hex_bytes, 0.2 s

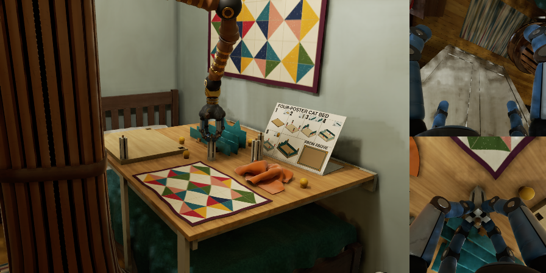R 44 523 1717, 0 100 0, -51 0 86, 24, tips 0 -21 178, 22 1 178, 0 22 178, -22 0 178. L -1023 355 1888, 0 100 0, 98 0 20, 195, tips 0 110 179, 110 0 179, 0 -110 179, -110 0 179. Base. Camera 645, 0 29 96, 100 -2 0

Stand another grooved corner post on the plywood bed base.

800803741800800800F4B800800800800800800800800800800800800800800800800800800000800800800800800800800800800800800800800800800
